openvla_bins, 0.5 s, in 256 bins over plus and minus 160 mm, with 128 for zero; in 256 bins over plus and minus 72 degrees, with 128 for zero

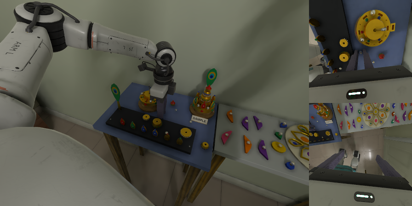R 345 8 103, 0 73 68, 78 42 -46, 128. L 30 43 597, 0 74 68, 37 -63 68, 19. Base. Head 38 43. Camera 438, 0 -73 -68

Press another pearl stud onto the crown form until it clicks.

128 128 128 128 128 128 255 128 128 128 128 128 128 1 128 128 128 128 128
